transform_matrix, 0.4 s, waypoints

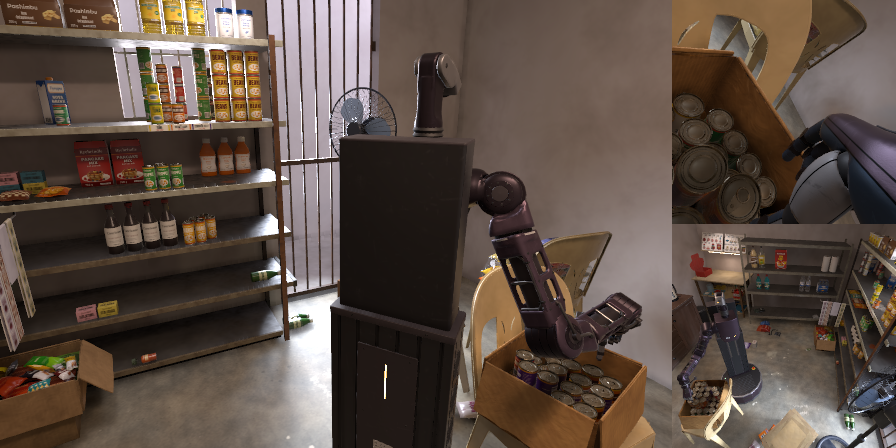R 333 -436 690, 0 0 -100, 100 -4 0, 39, tips 13 4 105, 13 75 106, 5 37 62, -9 34 56, -18 33 50. Base. Camera -818 -234 1348, 84 45 -30, 47 -88 -1
matrix: 0.037 0.999 0.003 0.333 0.999 -0.037 0.000 -0.436 0.000 0.003 -1.000 0.690; gripper: 0.039; thumb: 0.013 0.004 0.105; index: 0.013 0.075 0.106; middle: 0.005 0.037 0.062; ring: -0.009 0.034 0.056; little: -0.018 0.033 0.050
base: 0.000 0.000 0.000

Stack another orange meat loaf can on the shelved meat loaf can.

matrix: 0.045 0.999 -0.005 0.336 0.999 -0.045 -0.003 -0.433 -0.003 -0.005 -1.000 0.610; gripper: 0.038; index: 0.013 0.075 0.105; middle: 0.005 0.037 0.063; ring: -0.009 0.033 0.055
